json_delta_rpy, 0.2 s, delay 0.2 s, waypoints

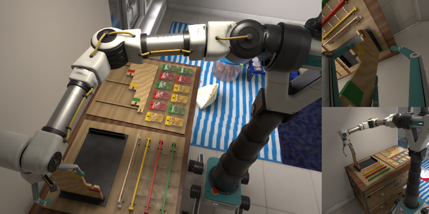R 412 -710 270, -11 -4 -99, 50 -87 -2, 133, tips 0 -79 199, 52 30 202, -68 41 200. Base. Camera 604 -345 1020, -61 -10 -79, -21 98 4

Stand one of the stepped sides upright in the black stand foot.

{"arm": {"position": {"x": 8.9, "y": -5.6, "z": -12.9}, "rotation": {"roll": 1.3, "pitch": 2.2, "yaw": 0.0}, "grip": 0.67, "thumb": {"thumb_x": 0.0, "thumb_y": 11.5, "thumb_z": 1.5}, "index": {"index_x": 0.1, "index_y": 0.2, "index_z": -0.1}, "middle": {"middle_x": 13.6, "middle_y": -15.8, "middle_z": 2.1}}, "base": {"forward": 0.2, "left": 0.5, "turn_left": 0.0}}
